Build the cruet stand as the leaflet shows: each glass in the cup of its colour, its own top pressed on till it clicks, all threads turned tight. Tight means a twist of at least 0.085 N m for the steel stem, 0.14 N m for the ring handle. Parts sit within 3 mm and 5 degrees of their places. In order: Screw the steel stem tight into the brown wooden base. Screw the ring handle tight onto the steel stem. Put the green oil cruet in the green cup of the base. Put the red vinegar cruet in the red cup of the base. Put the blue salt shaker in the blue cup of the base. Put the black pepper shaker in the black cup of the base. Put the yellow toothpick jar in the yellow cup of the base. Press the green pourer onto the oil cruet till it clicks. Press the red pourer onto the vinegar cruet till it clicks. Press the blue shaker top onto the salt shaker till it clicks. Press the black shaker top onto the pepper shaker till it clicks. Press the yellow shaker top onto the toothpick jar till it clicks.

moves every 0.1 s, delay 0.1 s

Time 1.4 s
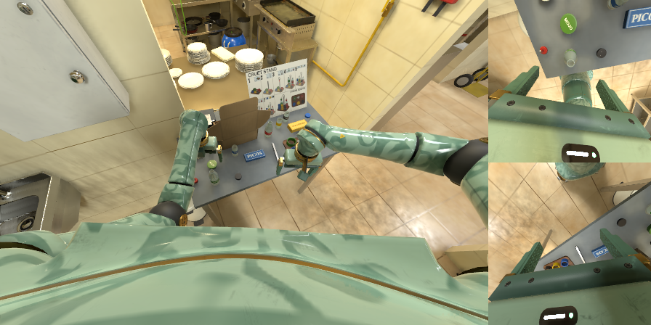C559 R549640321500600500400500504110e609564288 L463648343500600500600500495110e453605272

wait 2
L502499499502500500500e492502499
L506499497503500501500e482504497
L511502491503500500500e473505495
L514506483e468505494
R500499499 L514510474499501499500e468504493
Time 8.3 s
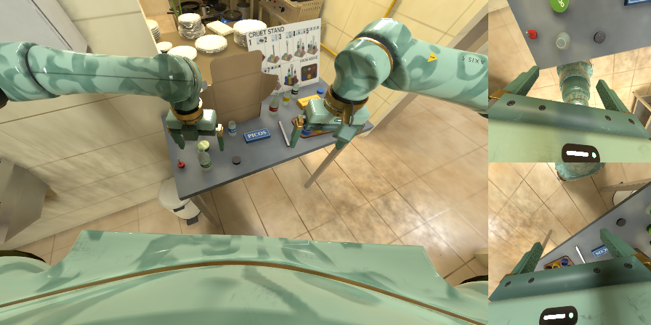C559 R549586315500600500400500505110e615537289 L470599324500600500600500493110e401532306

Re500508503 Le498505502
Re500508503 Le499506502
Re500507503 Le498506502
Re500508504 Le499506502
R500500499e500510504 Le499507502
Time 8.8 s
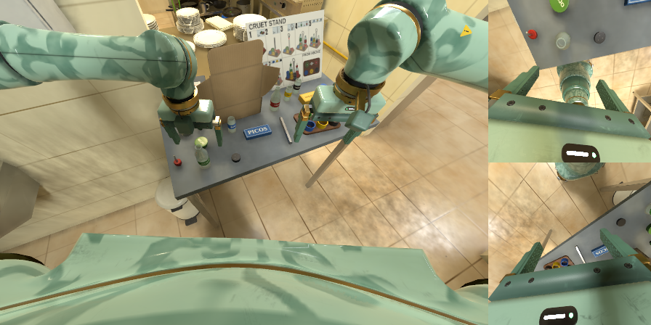C559 R548577313500600500400500505110e615532288 L470590322500600500600500494110e400526304

Re500509504 Le499507501
Re500508504 L501500499e499506501
Re500509504 Le499508502
Re499508504 Le498507502
R499500500e500508504 Le499505501
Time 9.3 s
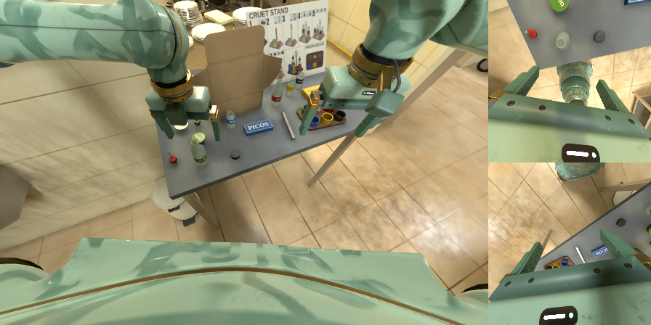C559 R548567310500600500400500505110e615527287 L470580319500600500600500493110e399520302

Re499508505 Le499506501
R500500499e500508504 Le498508502
Re500506503 Le499505501
hold
Re500505502 Le500504501
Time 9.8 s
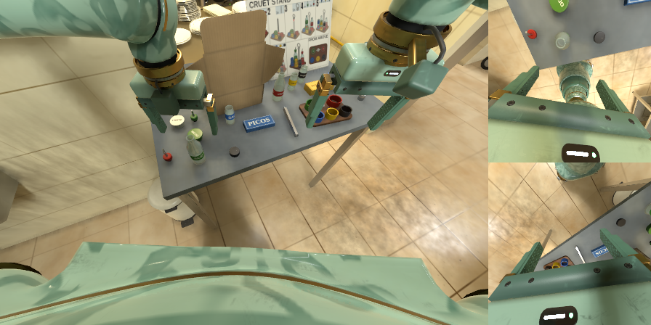C559 R548558306500600500400500505110e615521286 L470571315500600500600500494110e399513299

Re500505502 L500501499e499505501
R500502500e500505502 Le499505501
hold
hold
Re500501500 Le500501500
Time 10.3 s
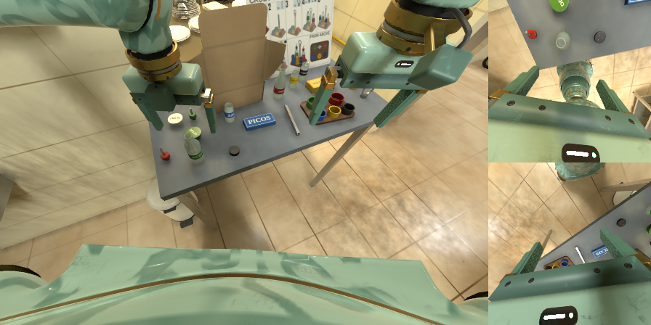C559 R548555305500600500400501505110e614520285 L470568314500600500600500494110e399512298

hold
hold
hold
hold
hold
B501498501
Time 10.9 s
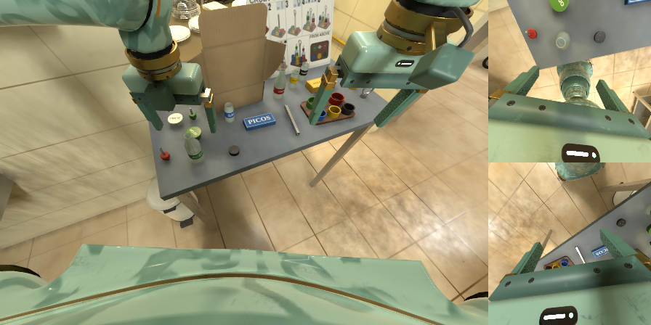C559 R548555305500600500400500505110e614520286 L470568314500600500600500494110e399512298

B504494502
B507489504
B509485506
B512481507
B515477509
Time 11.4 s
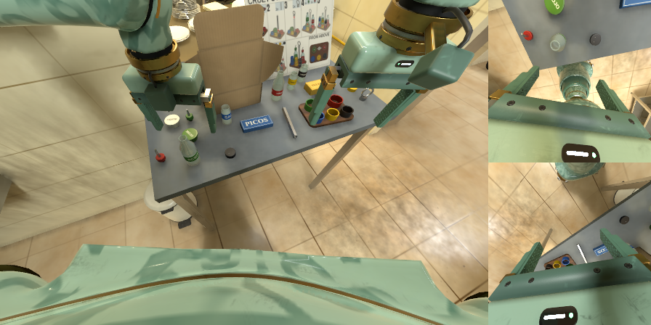C559 R548555305501600500400501505110e614520286 L470568314500600500600500494110e399512299

B517473510
B519469511
B521466513
B523464514
B524461514
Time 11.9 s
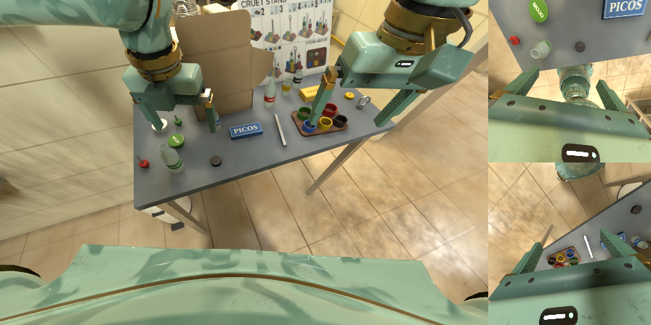C559 R548555305500600500400500505110e612520284 L470568314500600500600500494110e397512298

B525459515
B527458516
B527457516
B527457516
B527458516
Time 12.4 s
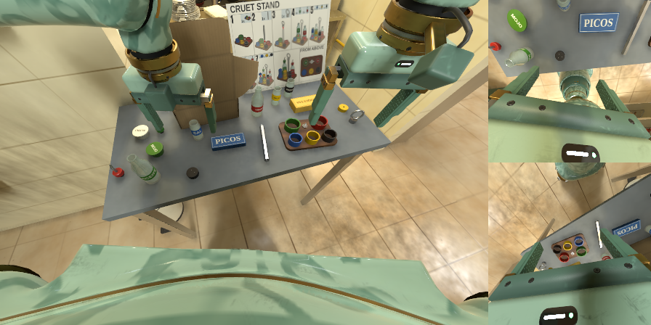C559 R548555305501600500400501505110e614520286 L470568314500600500600500494110e399512298

B526459515
B525459515
B524461515
B523464513
L499500499500500499500 B522466512
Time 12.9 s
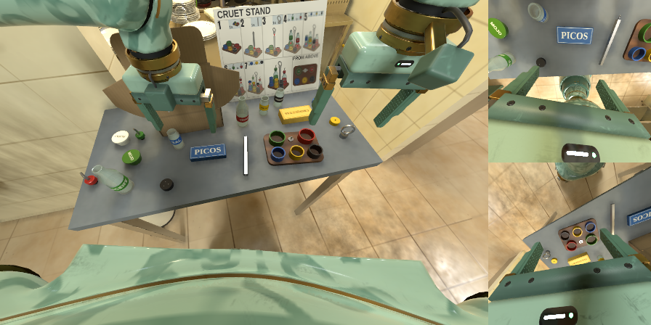C559 R548555305500600500400500505110e612520284 L470568314499600500600501494110e397512298

L499500500 B519470512
B517473511
B515476509
B512480507
B509484505
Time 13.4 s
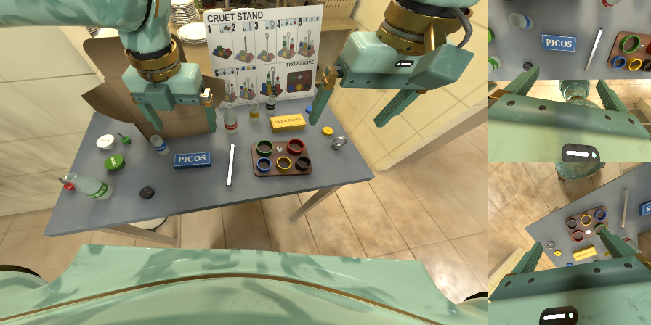C559 R548555305500600500400500505110e614520285 L470568314500600500600500494110e398513298

B507489504
B504494502
hold
R499499499
hold
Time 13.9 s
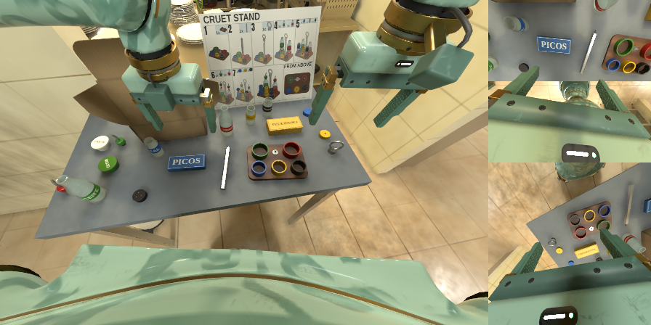C559 R548555305500600500400500505110e614520286 L470568314500600500600500494110e398513298

hold
L506509500
L512520501
L518531502
L522539502500500500460
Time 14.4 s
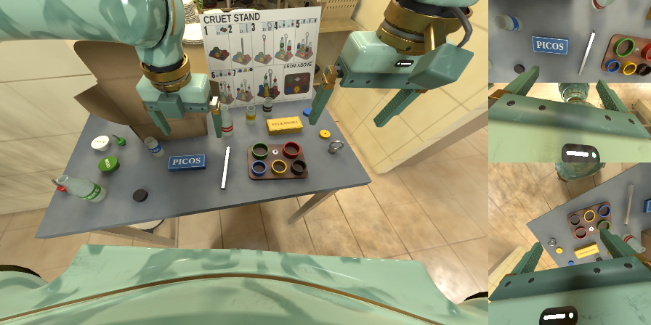C559 R548555305501600500400501505110e614520286 L473574315500600500600500494110e401515301

L525544502500500500460
L525545502501500500460
L521545501501500500470
L515542500e515533508
L508533500
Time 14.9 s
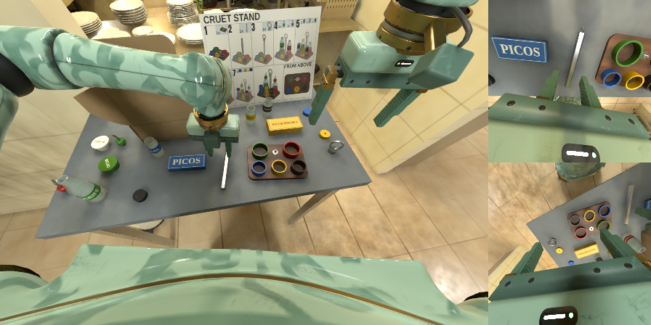C559 R548555305501600500400501505110e614520286 L486601315499600500600501494040e415532310

L502522500
L500511500
hold
hold
hold
hold
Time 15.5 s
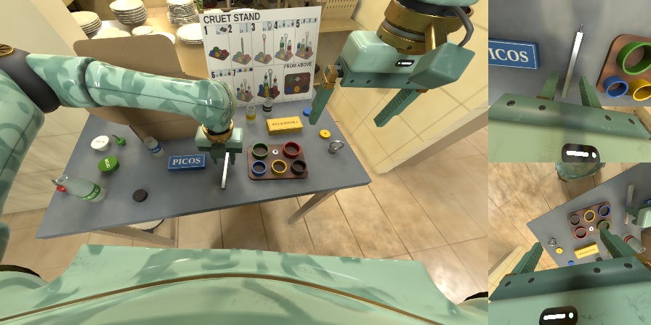C559 R548555305501600500400501505110e614520286 L487607316500600500600500494040e416537310

L500510499
L500520499
L500522500
L500519500
L500511499
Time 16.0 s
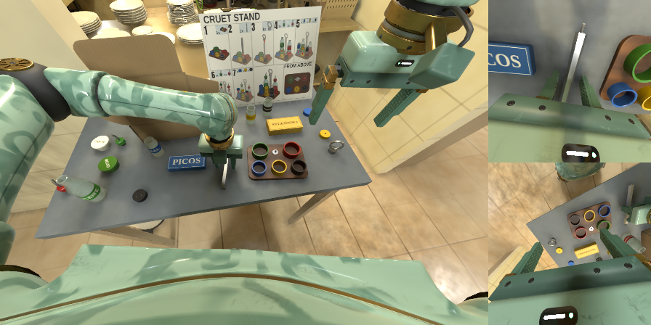C559 R548555305501600500400501505110e614520286 L487615316500600500600500494040e416542310

hold
hold
L500499500500500500460
hold
hold
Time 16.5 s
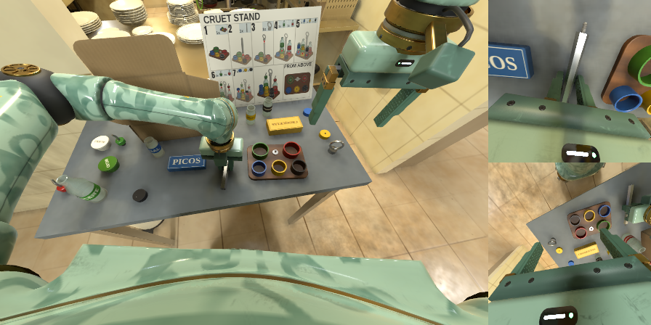C559 R548555305501600500400501505110e614520286 L487617316500600500600500493017e417544310

hold
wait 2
R498497508495503506500 L501487500500501499500
R496495517489506513500 L503474500501503499500
R494493525483508518500 L512462502505510496500
R493491531480509522460 L521455503508517493500
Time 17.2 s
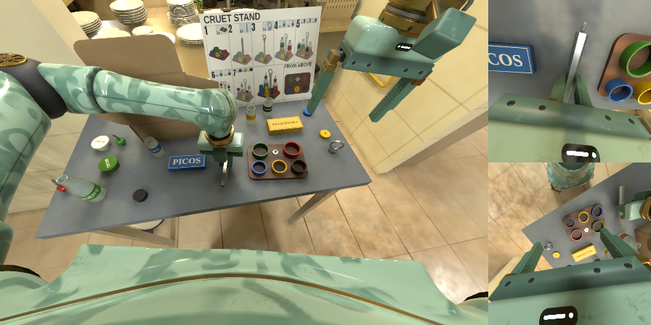C559 R546553312483597485402485514110e614524287 L489607316503600503599497486017e416538310

R492489534478510523460 L526452504511522491500
R492488535477510523460 L529451504513525491500
R492488534476509522470 L530452504514526491500e506490501
R492488533476508521500 L531452504515526492500e507493502
R487494524479507518500 L530453504516524493500
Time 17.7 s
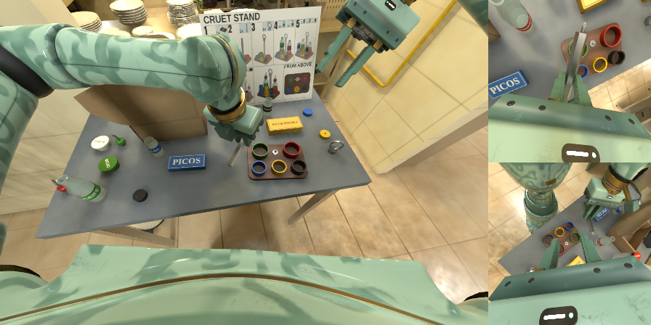C559 R543547329445571456417461540040e608531293 L504583318523596519584491446017e418531311

R481500513483505514500 L528455504516522493500
R480506500491503508500 L521465502512517495500
R482509491 L514476501509512496500
R490506492 L508487500505506498500
R496502497500500500500
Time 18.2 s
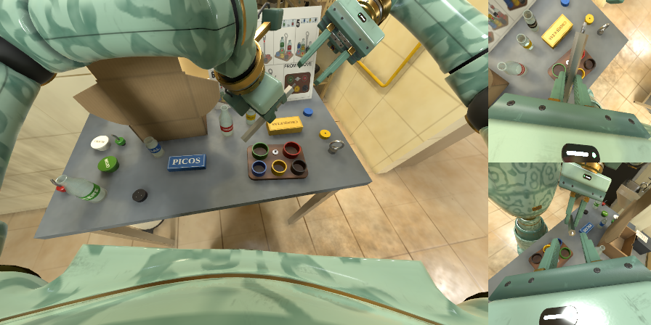C559 R534549332431550448428456554040e600539298 L515564319540587530561499420017e422526311

hold
hold
hold
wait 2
R500499499 L500499500
R500499498
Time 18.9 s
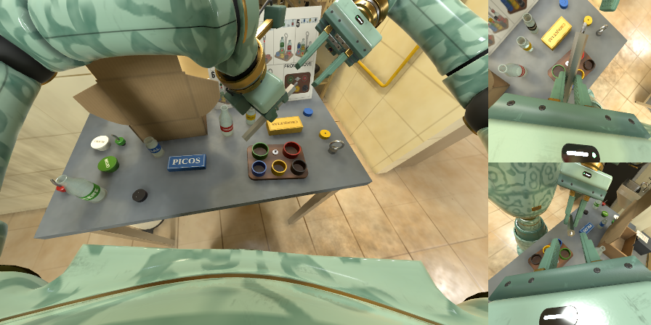C559 R533549332431550447428457554040e600540297 L516563320540587530561500420017e422526311

L500499499
hold
hold
hold
R492505496
R483511492499500499500
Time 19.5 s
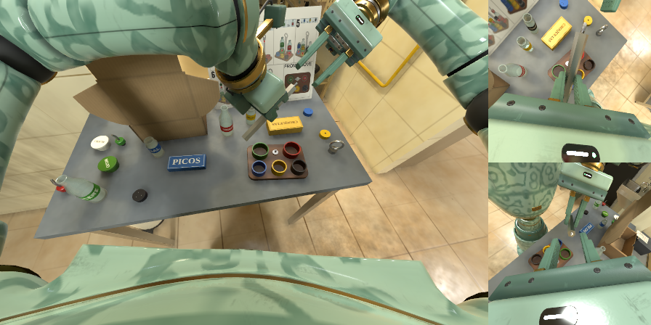C559 R533549332431550448428457554040e601540297 L516563320540587530561500420017e422526311

R480513488
R480513486
R483512486
R487509488
R492505493
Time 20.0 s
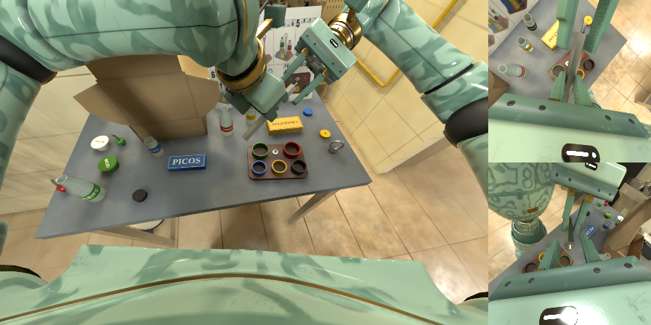C559 R523557325432550447427458554040e599547297 L516563320540587530561500420017e422526311

hold
hold
R501500500500500500460
hold
hold
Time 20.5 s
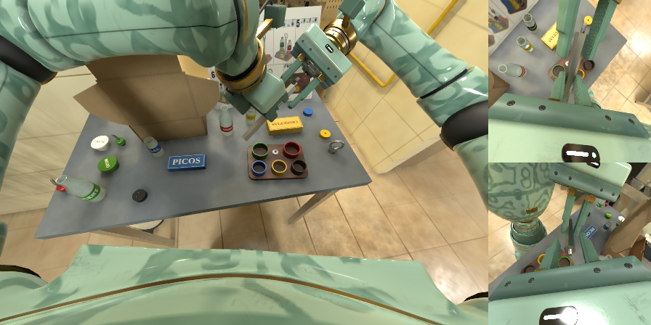C559 R522558324432550447427458554022e599549297 L516563320540587530561500420017e422526311

R500499499
hold
hold
L500500500500500500528
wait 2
L500499499
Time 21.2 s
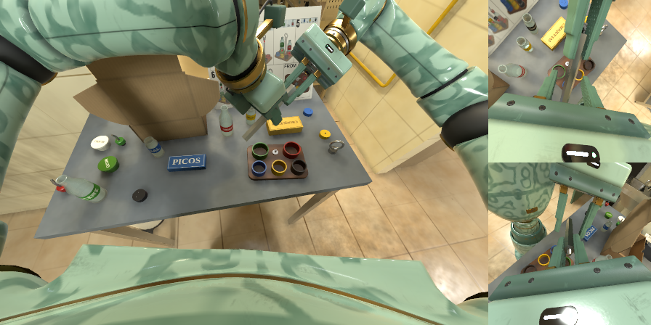C559 R522558324432550447427458554015e599549297 L516563320540587530560500420045e422526311

hold
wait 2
L494488495
L488475490
L483463486
R500500499501500500500 L481461483
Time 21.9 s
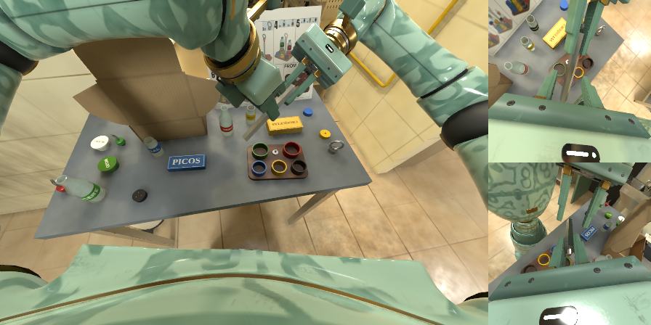C559 R522558324432550447427458554015e599549297 L511554316540587530560500420045e418518309

R501502500505498496500 L488490487499499501500
R502504501511496492500 L498527493498498502510
R503507502516494489500 L505550497498497502500e509528509
R504509502520493486500 L507559498498497502500e513537510
R505509502522492484500 L508562497498497503500e515539509
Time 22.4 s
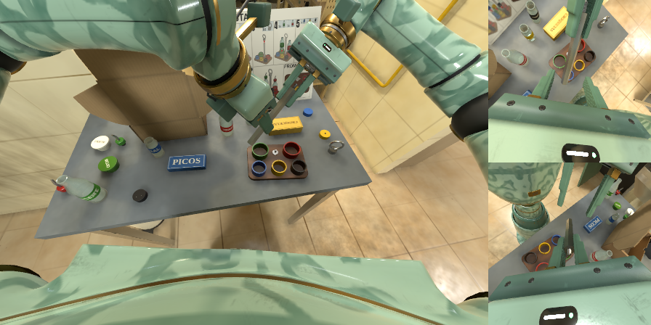C559 R523561325443568454418459541015e599544297 L510565313537588529563499422055e417521309

R506508503522491483500 L508561497498496503500e514540507
R506507503521490482500 L507559498498497502500
R506507503520490482500 L505555498499498501500
R506506503520489481500 L503543499
R506507503519489482500 L501528499
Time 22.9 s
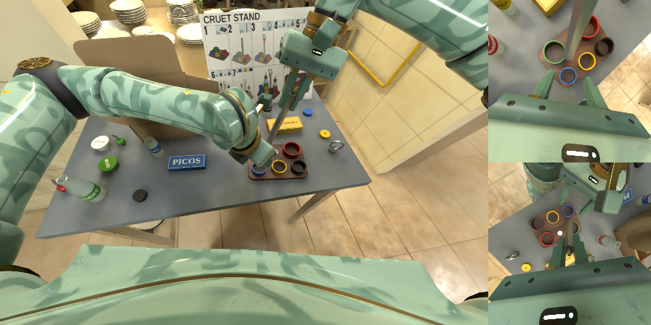C559 R526566327478596481403479510015e598531299 L513597312532591528567499426055e424543312

R505514503515492485500e492491503 L500515499500500500500
R503521502511494489500
R502523501505497494500
R501519500 L500499500
R500511499500500500500
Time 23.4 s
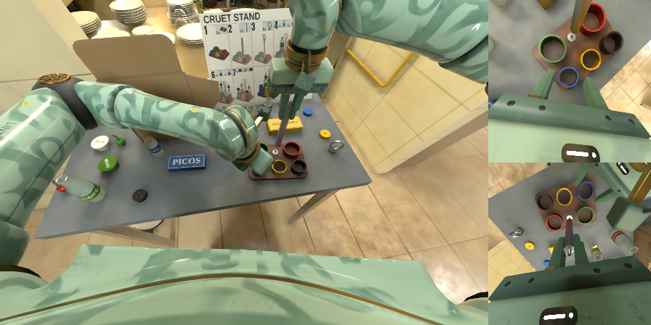C559 R528576329500600500400500496015e594528300 L513602312532591528567499426055e425548311

R500503499
hold
hold
hold
L500509499
L500518499
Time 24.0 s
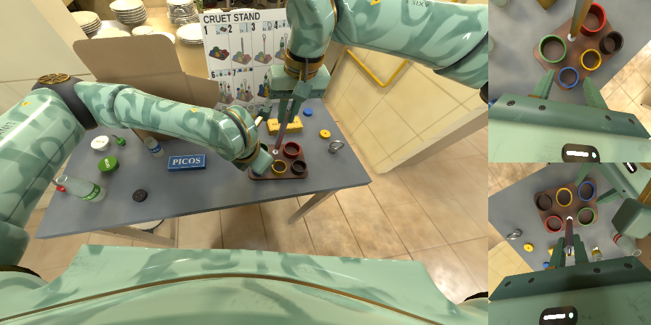C559 R528577329500600500400500496015e594528300 L513604312532591528567499426055e425550311

L500519500500499501500
L500516499
L500509499
hold
hold
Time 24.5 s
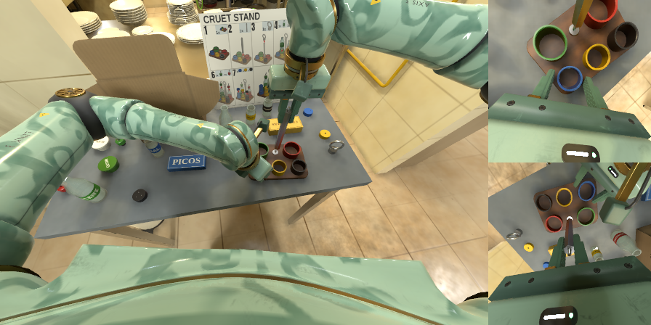C559 R528577329500600500400500496015e594528300 L514610312531591528568500426055e425554310

L500499500501500500460
L500499500501500500460
L500500499500500500460
L500500499500500500490
L500500499500500500490
L500500499500500500490
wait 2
R499501500
R499503500
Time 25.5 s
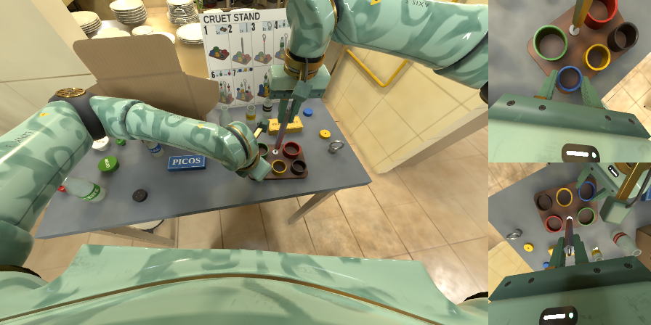C559 R528577329500600500400500496015e594528300 L513610312531591529568501427044e425554310

R500504500500501500500
R500505500
R500505501500501499500
R500504500
R499504499500501500500
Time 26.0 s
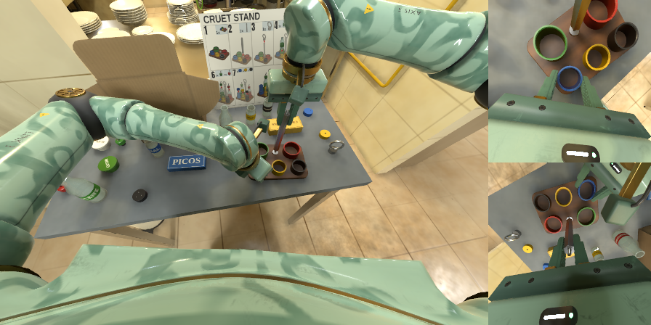C559 R528580329501600500400501498015e594530301 L513610312531591529568501427044e425554310

R500505499
R500505500
R500505500
R500504499
R500499499 L500500499
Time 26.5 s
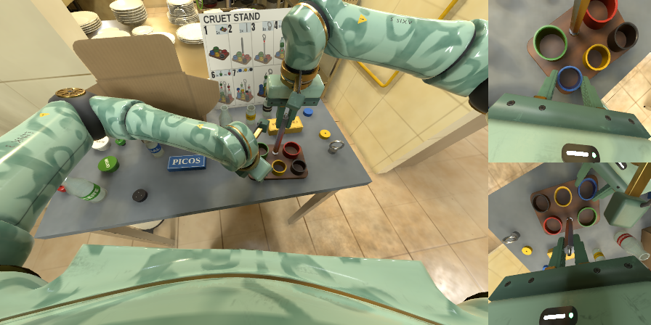C559 R528583329500600499400500499015e594531301 L514610312531591529568500427044e425554310

R500499500
L500499500
hold
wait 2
R500499500500504500500
R500499500500523500500
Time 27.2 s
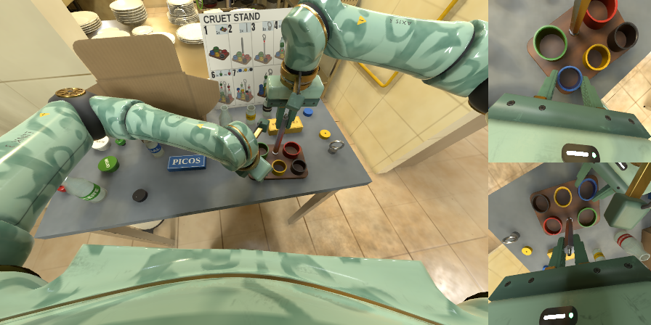C559 R528583329500600500400500499015e594531301 L514610312531591529568500427044e425554310

R500500500501543500500
R500500500501551500500
R500500499500553500500e500515500
R500500499500554500500
R499500500501553500500
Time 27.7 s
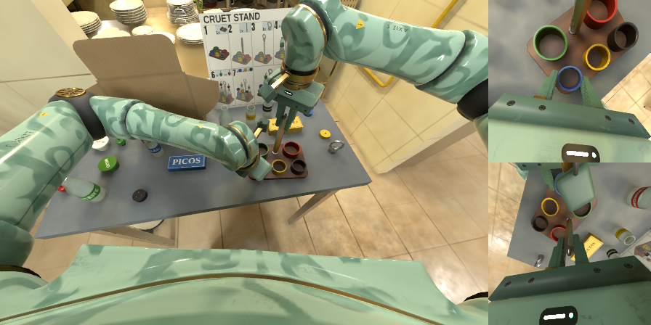C559 R528583329501600500433501575015e593537301 L514610312530591529568501427044e426554310

R499500500500553500500e498515500
R500500500500554501500
R500500500501553500500
R499500500501553500500e500503500
R499500500501553501500e500499500
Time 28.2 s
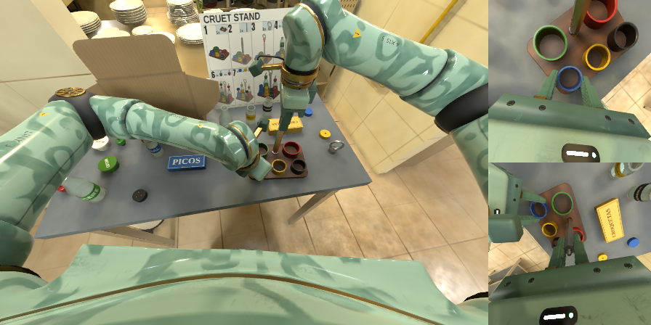C559 R528583329501600499519500598015e592543301 L514610312531591529568500427044e425554310

R500500500501554500500e501500499
R500500501501554500500e499502500
R500500501501554500500e500502500
R500500501501554500500e501501500
R501500501501553500500e500500500
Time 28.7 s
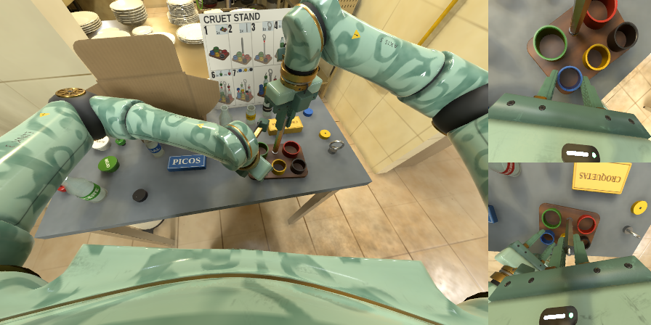C559 R528583329500600499597500525015e592543301 L514610312531591529568500427044e426554310

R501500501501553500500e502499499
R501500501501554500500e502500499
R501500501501553499500e500500500
R501500501501553499500e500499500
R501500501501553499500e501499500
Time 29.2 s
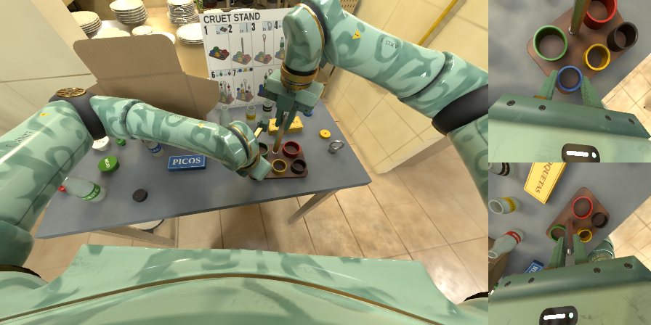C559 R528583329500600499572500430015e592543301 L514610312531590529568501427044e426554310

R501500500501554499500e501499500
R502500500500554499500e501499500
R502500500500553500500e501499499
R501500500500554499500
R501500500500550499500
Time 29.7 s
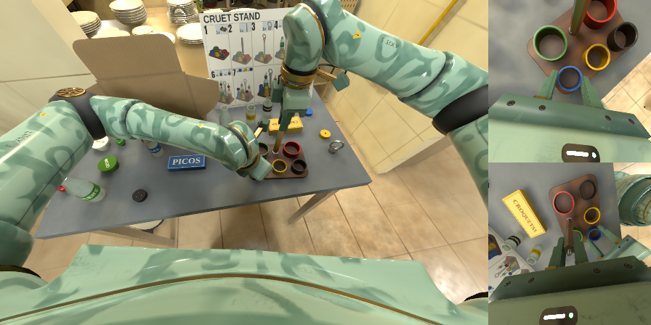C559 R528583329500600500478500403015e592544301 L514610312531591529568501426044e426554310

R501500500500531500500
R501500500500510500500
hold
hold
R500500499500500500500
hold
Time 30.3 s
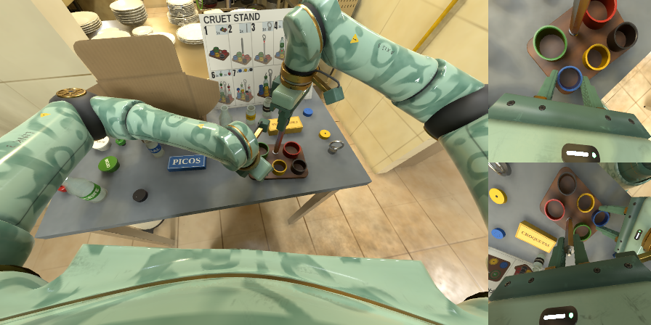C559 R528583329500600500443500418015e592546301 L514610312531591529568501426044e426554310

hold
hold
R500499499500500500500
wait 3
R500500500500498500512
R501500500500494500500
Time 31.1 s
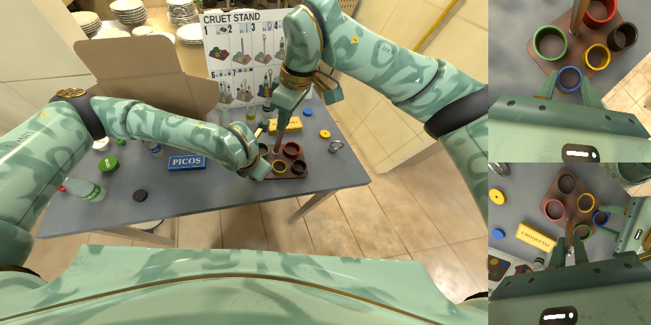C559 R528583329500600500443500418027e592546301 L514610312531591529568501426044e426554310

R501500500500476500500
R500500499500457500500
R499499499500450500500
R500499499500448500500
R500499500501448500500
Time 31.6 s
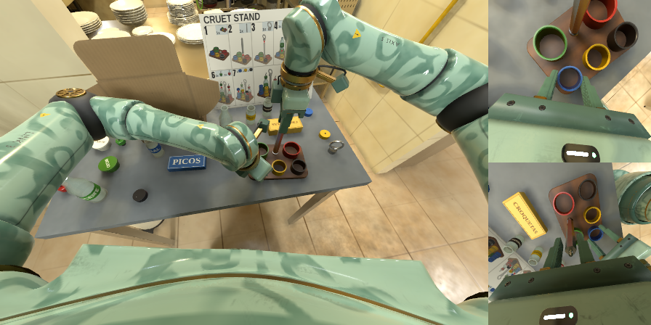C559 R528583329500600500515500401027e593540301 L514611312531591529568501426044e426554310

R500499500501448500500
R500499499500448500500
R500499499500448500500
R500500500500448500500
R500500500500448500500
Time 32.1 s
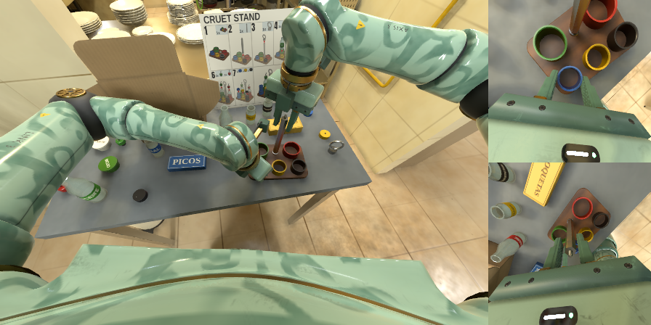C559 R528584329500600500591500459027e594533301 L514611312531591529568501426044e426554310

R500499500500448500500
R500499499501448500500
R500499499501448500500
R500499500500448500500e501494499
R500499500500448500500
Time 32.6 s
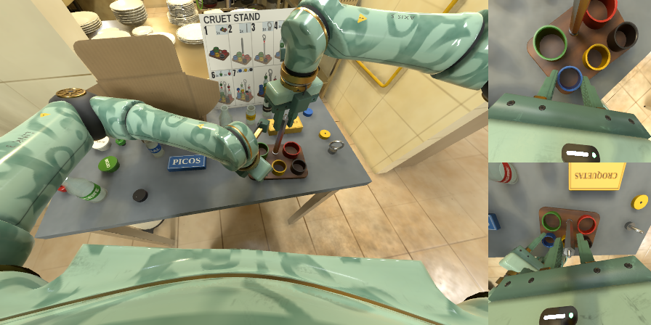C559 R528583329500600500589499545027e594528301 L514611312531591529568501426044e426554310

R500500499500448500500
R499499499500447500500
R499499500500448500500
R500499500500449500500
R500499500500448500500
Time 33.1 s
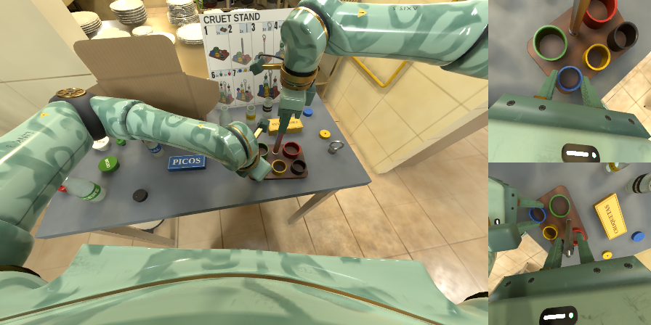C559 R528583329500600500500500600027e594522300 L514611312531591529568501426044e426554310

R500499499500448500500
R500500499500448500500
R500500499500448500500
R500499499500448500500
R500499500501448500500
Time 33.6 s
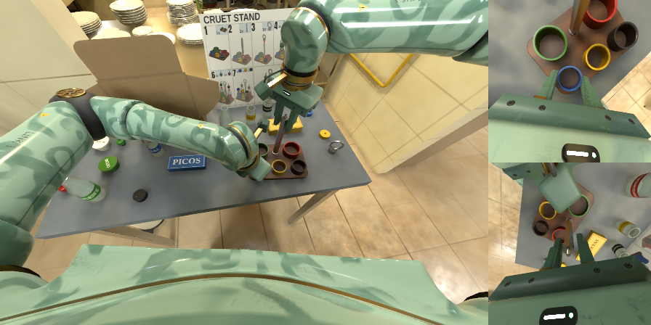C559 R528583329500600500416500554027e593518299 L514611312531591529568501426044e426554310

R500499500500452499500
R500499500500470499500
R500499499500489500472
hold
R500500500500503500500
